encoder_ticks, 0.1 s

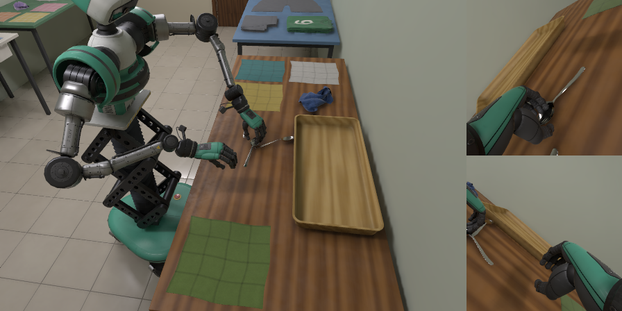R joints -7 53 -17 127 -3 -37 52, 477 -212 902, 49 9 -86, 85 15 50, 30, tips 15 24 124, 21 69 125, 4 69 125, -13 69 122, -27 71 109. L joints 92 31 -124 90 41 -27 68, 537 62 803, 3 -2 -100, -87 50 -4, 30, tips 15 -24 124, 21 -69 125, 4 -69 125, -13 -70 122, -28 -72 109. Torso joints 293. Base. Camera 657 -1034 1680, -14 74 -66, 99 16 -3
1971,2652,1854,3495,2015,1632,2645,30,15,24,124,21,69,125,4,69,125,-13,69,122,-27,71,109,3093,2399,634,3077,2519,1738,2818,30,15,-24,124,21,-69,125,4,-69,125,-13,-70,122,-28,-72,109,293,0,0,2048

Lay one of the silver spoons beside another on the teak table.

1971,2652,1854,3495,2015,1632,2645,30,15,24,124,21,69,125,4,69,125,-13,69,122,-27,71,109,3087,2404,637,3082,2508,1736,2823,30,15,-25,124,21,-69,125,4,-69,125,-13,-69,122,-28,-71,109,293,0,0,2048
